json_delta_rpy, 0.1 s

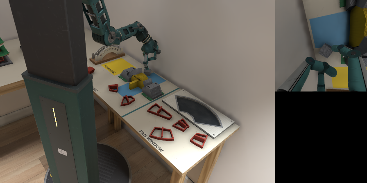R 487 -186 71, 5 -13 -99, -36 92 -14, 59, tips 0 30 107, 36 21 153, -37 21 153. Base. Camera -688 -501 759, 76 25 -60, 35 -93 6

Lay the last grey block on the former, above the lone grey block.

{"arm": {"position": {"x": 0.6, "y": -0.8, "z": -8.1}}}
